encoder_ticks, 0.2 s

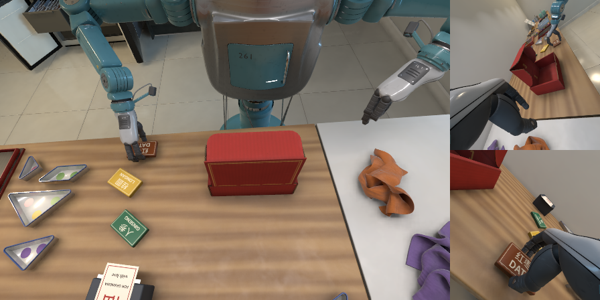R joints 86 94 -92 132 49 -45 47, 437 -364 22, 0 0 -100, 99 13 0, 53, tips 15 12 124, 21 79 125, 4 79 125. L joints 82 89 -51 132 105 -61 -6, 419 270 193, 6 -7 -100, -64 76 -9, 14, tips 15 -27 125, 15 -67 126, 7 -43 74. Torso joints 187. Base. Camera 808 -10 633, -52 -11 -84, -10 99 -7
3022,3112,998,3552,2607,1532,2588,53,15,12,124,21,79,125,4,79,125,2978,3055,1473,3549,3248,1351,1978,14,15,-27,125,15,-67,126,7,-43,74,187,0,0,2048

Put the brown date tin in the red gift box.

3044,3128,1036,3568,2672,1496,2550,37,17,39,119,20,61,122,4,68,123,2978,3055,1473,3549,3248,1351,1978,14,15,-27,124,15,-67,126,7,-43,75,187,0,0,2048
